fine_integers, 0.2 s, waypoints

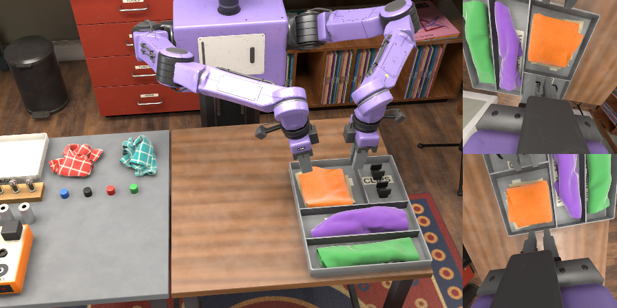R 530 157 148, 3 24 -97, 100 1 3, 18. L 530 291 147, 3 -4 -100, -100 -1 -3, 18. Base. Camera 1461 -80 1177, -69 4 -72, 8 100 -2
53031,15725,14783,-20972,-21169,-2923,1759,52972,29109,14684,22269,-22129,777,1752,0,0,0

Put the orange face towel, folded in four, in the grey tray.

52659,15079,14945,-21182,-21007,-2863,2259,52529,29305,14870,22371,-22041,796,2252,13,-1,-1
